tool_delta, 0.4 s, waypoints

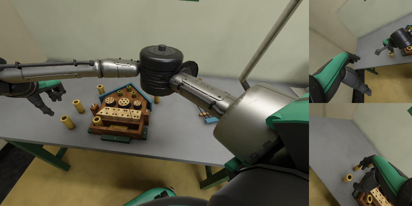R -343 345 289, 0 100 0, -24 0 97, 52, tips 15 13 125, 24 80 126, 6 80 125, -10 41 66, -21 39 59. L -464 107 89, 0 100 0, 32 0 -95, 96, tips 15 12 123, 21 -106 124, 4 -106 125, -13 -107 122, -28 -104 102. Base. Head -28 43. Camera 504, 3 74 67, 100 -5 0

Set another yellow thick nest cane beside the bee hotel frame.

R502500510500500500493t501506500i500498500m500497500r500500500l500500500 L500500500 B500501500
